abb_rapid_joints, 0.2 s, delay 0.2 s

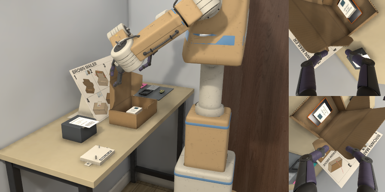R joints 41 49 -50 119 -65 -39 91, 422 -216 256, 49 30 -81, 62 53 57, 45, tips 0 -30 146, 0 32 147. L joints 50 17 -62 97 -63 -51 84, 449 27 248, 47 -37 -80, -49 65 -58, 46, tips 0 31 146, 0 -32 147. Torso joints 747. Base. Camera -135 1331 666, 30 -89 -33, -95 -31 0
T_ROB_R: MoveAbsJ [41.2,48.6,-50.5,118.6,-64.7,-39.1,91.0], vmax, fine, tool0;
T_ROB_R: g_MoveTo 45.2;
T_ROB_R: Set_thumb [0.0,-29.7,145.9];
T_ROB_R: Set_index [0.0,32.1,146.9];
T_ROB_L: MoveAbsJ [50.5,16.6,-62.0,97.1,-62.9,-50.7,84.1], vmax, fine, tool0;
T_ROB_L: g_MoveTo 46.3;
T_ROB_L: Set_thumb [0.0,30.6,146.0];
T_ROB_L: Set_index [0.0,-32.3,146.7];
Set_torso [747.4];
Set_base [0.0,0.0,0.0];

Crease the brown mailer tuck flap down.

T_ROB_R: MoveAbsJ [44.2,48.6,-43.0,111.2,-64.5,-18.3,117.8], vmax, fine, tool0;
T_ROB_R: g_MoveTo 47.0;
T_ROB_R: Set_thumb [0.0,-32.0,145.9];
T_ROB_R: Set_index [0.0,32.2,146.4];
T_ROB_L: MoveAbsJ [48.8,20.3,-56.0,100.4,-66.1,-45.8,92.7], vmax, fine, tool0;
T_ROB_L: g_MoveTo 47.9;
T_ROB_L: Set_thumb [0.0,31.9,146.0];
T_ROB_L: Set_index [0.0,-32.0,146.8];
Set_base [0.1,0.0,0.0];
